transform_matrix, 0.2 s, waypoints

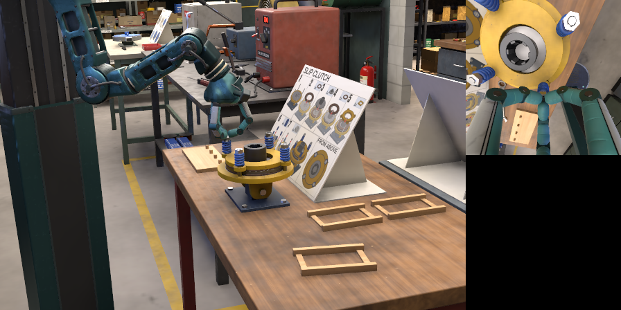R 374 239 146, 0 0 -100, -61 -79 0, 7, tips 0 -12 135, 10 6 135, -10 6 135. Base. Camera 1456 -641 529, -74 61 -29, 65 76 -4
matrix: 0.791 -0.612 -0.002 0.374 -0.612 -0.791 0.005 0.239 -0.004 -0.002 -1.000 0.146; gripper: 0.007; thumb: 0.000 -0.012 0.135; index: 0.010 0.006 0.135; middle: -0.010 0.006 0.135
base: 0.000 0.000 0.000

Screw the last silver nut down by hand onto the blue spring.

matrix: 0.828 -0.561 -0.003 0.374 -0.561 -0.828 -0.001 0.240 -0.002 0.002 -1.000 0.150; gripper: 0.012; thumb: 0.000 -0.014 0.138; index: 0.012 0.007 0.138; middle: -0.012 0.007 0.139
